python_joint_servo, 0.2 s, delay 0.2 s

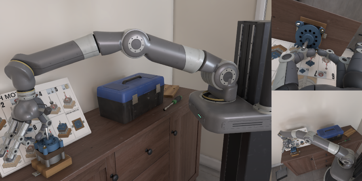R joints -8 62 2 43 -28 89 -74, 803 111 113, 0 0 -100, 54 84 0, 4, tips 0 -15 158, 30 122 159, 0 12 161, -30 116 164. Torso joints 724. Base. Camera 473 915 555, -7 -95 -31, -100 8 -3
arm.servo_j([-0.137, 1.088, 0.031, 0.746, -0.486, 1.558, -1.297])
arm.gripper.move(0.004)
arm.move_thumb(0.000, -0.015, 0.158)
arm.move_index(0.030, 0.122, 0.159)
arm.move_middle(0.000, 0.012, 0.161)
arm.move_ring(-0.030, 0.116, 0.164)
torso.move(0.724)
base.move(0.000, 0.000, 0.000)

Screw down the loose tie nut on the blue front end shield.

arm.servo_j([-0.089, 1.088, 0.155, 0.754, -0.599, 1.557, -2.048])
arm.gripper.move(0.000)
arm.move_thumb(0.000, -0.010, 0.158)
arm.move_index(0.030, 0.125, 0.157)
arm.move_middle(0.000, 0.007, 0.160)
arm.move_ring(-0.030, 0.125, 0.156)
